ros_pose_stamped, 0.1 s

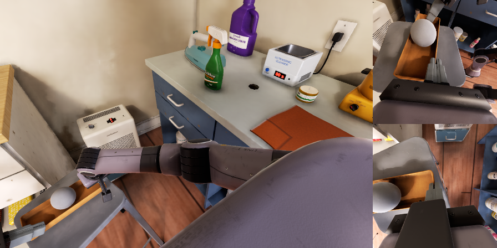R 578 13 693, 41 7 -91, 18 -98 0, 2. L 508 202 700, 14 -81 -57, -98 -18 1, 2. Head -35 42. Camera 127 -48 1260, 61 -43 -67, -57 -82 0
right_pose: {position: {x: 0.5781, y: 0.0130, z: 0.6933}, orientation: {x: -0.973, y: -0.087, z: -0.215, w: 0.019}}
right_gripper: {position: 0.0020}
left_pose: {position: {x: 0.5080, y: 0.2022, z: 0.7000}, orientation: {x: 0.682, y: -0.566, z: 0.354, w: 0.299}}
left_gripper: {position: 0.0022}
head: {pan: -0.611, tilt: 0.733}

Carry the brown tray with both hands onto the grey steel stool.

right_pose: {position: {x: 0.5781, y: 0.0130, z: 0.6873}, orientation: {x: -0.973, y: -0.084, z: -0.216, w: 0.017}}
right_gripper: {position: 0.0000}
left_pose: {position: {x: 0.5074, y: 0.2013, z: 0.6930}, orientation: {x: 0.682, y: -0.566, z: 0.354, w: 0.298}}
left_gripper: {position: 0.0000}
